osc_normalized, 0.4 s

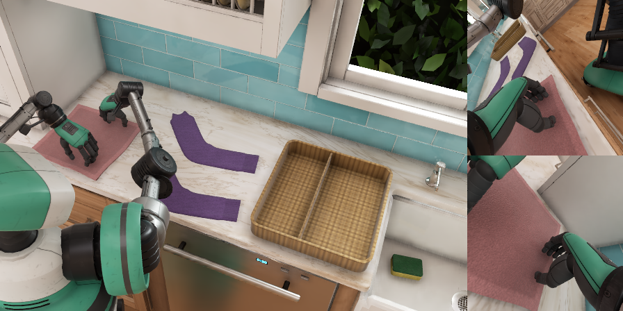R 724 -112 938, 18 -11 -98, 51 86 0, 45, tips 15 16 124, 21 77 126, 4 77 125, -12 78 122, -27 79 109. L 554 -3 936, 0 0 -100, 51 86 0, 45, tips 15 -17 124, 21 -76 125, 4 -77 125, -12 -78 122, -27 -80 109. Base. Camera -526 -341 2030, 69 -10 -72, -13 -99 2

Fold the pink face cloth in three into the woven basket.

[0.006, -0.003, -0.034, 0.000, 0.000, 0.000, 0.05, 0.000, 0.000, 0.000, 0.000, 0.000, 0.000, 0.000, 0.000, 0.000, 0.000, 0.000, 0.000, 0.000, 0.000, 0.000, -0.001, 0.004, -0.036, 0.000, 0.000, 0.000, 0.06, 0.000, 0.000, 0.000, 0.000, 0.000, 0.000, 0.000, 0.000, 0.000, 0.000, 0.000, 0.000, 0.000, 0.000, 0.000, 0.000, 0.000, 0.000]
